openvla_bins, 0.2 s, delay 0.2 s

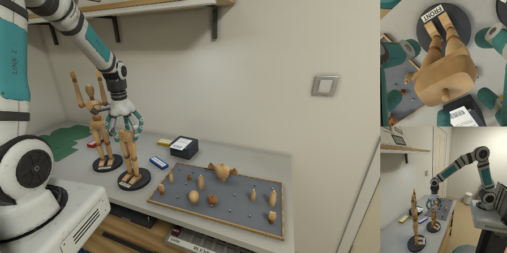R -265 28 842, 4 91 41, 40 -39 83, 88, tips 0 -52 147, 61 -20 147, 30 42 147, -31 42 147, -59 -19 147. Camera 600, -4 -91 -41

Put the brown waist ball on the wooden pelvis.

127 115 122 128 128 128 143 128 128 128 127 128 128 128 128 128 128 128 128 129 128 128
